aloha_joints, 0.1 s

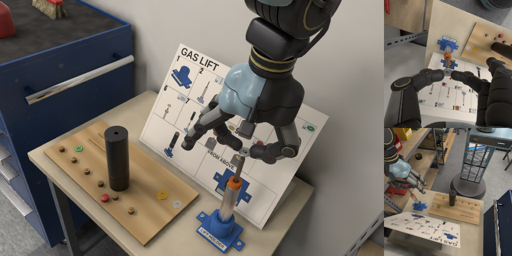R joints 48 49 35 82 -27 54 -119, 778 -341 1024, 9 4 -99, -35 94 0, 13, tips 0 -20 158, 30 96 176, 0 16 160, -30 96 176. Torso joints 562. Camera 414 -522 1393, 58 49 -65, 71 -69 11
[0.844, 0.850, 0.612, 1.428, -0.467, 0.940, -2.083, 0.09, 0.000, -0.020, 0.158, 0.030, 0.096, 0.176, 0.000, 0.016, 0.160, -0.030, 0.096, 0.176, 0.562]

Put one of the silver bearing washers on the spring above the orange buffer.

[0.809, 0.863, 0.587, 1.397, -0.484, 0.995, -2.067, 0.00, 0.000, -0.014, 0.155, 0.030, 0.096, 0.176, 0.000, 0.006, 0.155, -0.030, 0.096, 0.176, 0.562]
